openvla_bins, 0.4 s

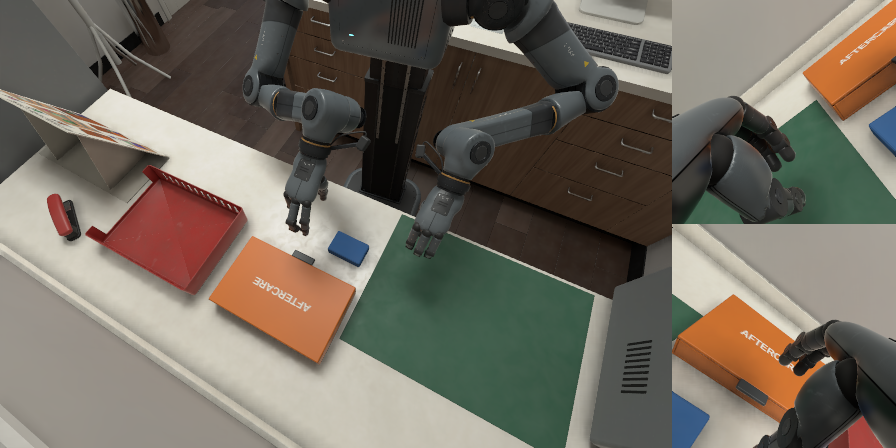R -53 -27 719, 2 53 85, -47 75 -46, 83, tips 16 -3 124, 28 96 125, 6 97 125, -13 40 67. L 186 34 725, -4 58 81, 47 -71 53, 27, tips 17 -25 123, 25 -68 124, 6 -69 125, -15 -69 121. Base. Camera 800, -5 -45 -89

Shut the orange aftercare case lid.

done
